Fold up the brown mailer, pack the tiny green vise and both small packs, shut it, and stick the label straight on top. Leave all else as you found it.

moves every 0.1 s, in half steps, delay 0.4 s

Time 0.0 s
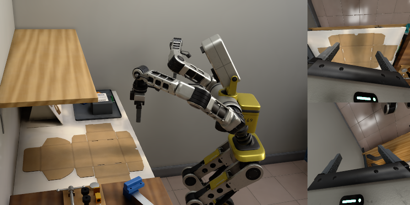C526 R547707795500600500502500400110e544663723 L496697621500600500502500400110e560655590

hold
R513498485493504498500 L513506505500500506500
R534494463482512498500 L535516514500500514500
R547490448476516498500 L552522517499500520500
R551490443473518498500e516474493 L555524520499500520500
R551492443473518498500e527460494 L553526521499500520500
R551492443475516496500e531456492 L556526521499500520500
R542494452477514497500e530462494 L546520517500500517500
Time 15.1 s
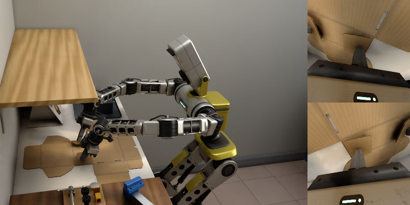C526 R422743629471589466527474407000e478697707 L433743589457589513527526408000e527682569

R492452521507500502500 L505452479493500498500
R491446531524500508500 L509446469475500494500e500456517
R486458546532500511500 L514456454468500489500e499458520
R485474563531500509521 L522472438471500489521e510468507
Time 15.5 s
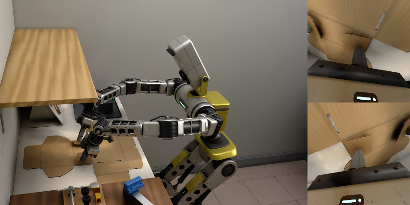C526 R422743629471589465527473408000e478697708 L434743588457589514527527408000e528683569

R498482582520500503500 L546482432482500492500
R521484593507500499540e492482596 L573486437495500494539
R547500593503500492540e496488606 L593502450503500492500
R563522587505500485540 L600522466505500487540
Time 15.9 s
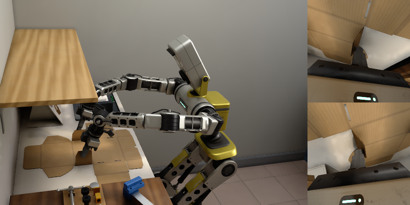C526 R420733636468592477528486405000e478690708 L436733582460592502528514405000e528676570

R570534580505500482540 L603532475506500483538e569512448
R571536576505500482540 L600532477505502482523e564522454
R558528558505500485540 L578526484503502486500e549518467
R537520539503500489530 L551520490503500492500e532510481
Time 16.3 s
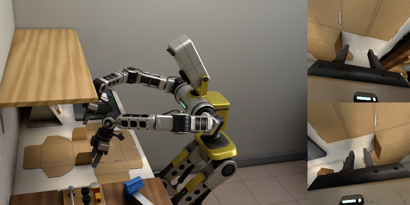C526 R426731657469594486528495404040e478686724 L452731567467594496528506404072e540672561

R518512519 L524510494503500494500
hold
L500500500
hold
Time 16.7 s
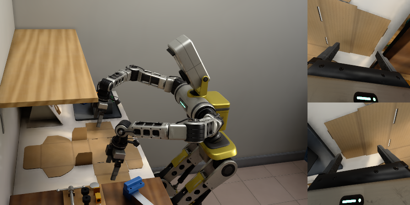C526 R439737671480597489528495404110e480689741 L471737563477597498528505404110e553675551

R501502499 L500504503
R507518504 L500518503
R510532510 L503532503500502500500
R505530511500502500500 L504530499
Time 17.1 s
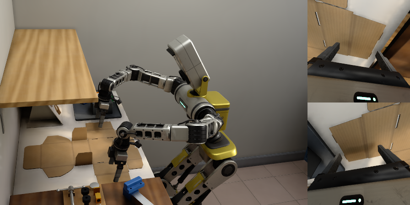C526 R440738672481598489528495404110e481689744 L473738562478598499528506404110e555675550

R501520507 L502518496
R498514504 L502514496
R499512501 L500514500
R502508496 L498508504
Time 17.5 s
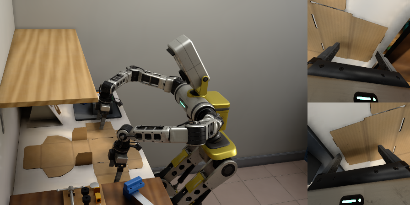C526 R442742674481598489528495404110e481691745 L473743563479598500527506404110e555677550

R502504493 L498504507
R503504489 L495504510
R503502489 L497502511
R503496492 L497496508
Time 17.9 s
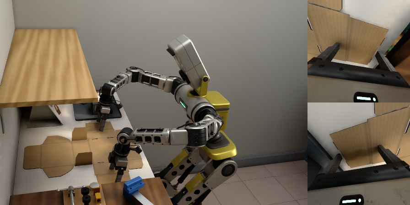C526 R442745674481598490527495404110e481693746 L473745562478598499527505404110e555678549

R502488493 L498488507
R502480493 L498480507
R503474492 L497476508
R503472489 L495472510
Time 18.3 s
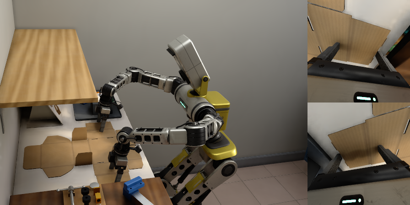C526 R442745673481598491527496404110e481693745 L473745563479598498527504404110e554678550

R503470486 L495470513
R506468480 L494468520e495480510
R509466475 L492466527
R511464465 L489464535
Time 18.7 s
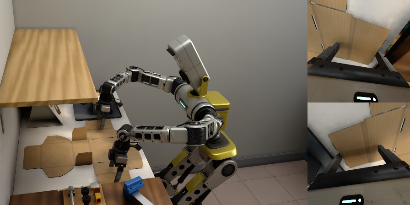C526 R442741673481598491527496404110e481691745 L473741563479598499528505404110e555677550

R514464457e495474466 L486464546
R517470442 L483470558
R520478434 L480480566
R523490426 L478492573
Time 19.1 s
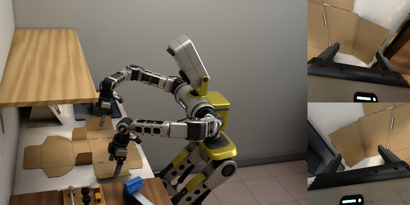C526 R443735671481598491526496404110e480689742 L472735565479598498528504404110e554673551

R522502430 L478504570
R513512452 L486512546
R505514487494500497493 L498514513507500499493
R498504538 L521504467e532506478
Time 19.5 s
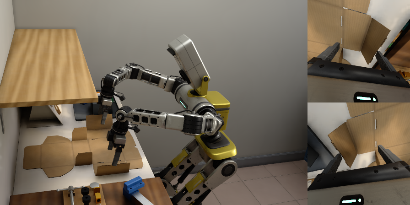C526 R445727662480598492526498404110e479683734 L470727575478598496528502404110e550669555

R501494579496500496468 L546494435507500499462e560508462
R534490589497500494500 L579492444504500496500e580510457
R570492577502500493460 L603494475502500493460e585508461
R595502559507500487460 L613502503499500487461e576510470
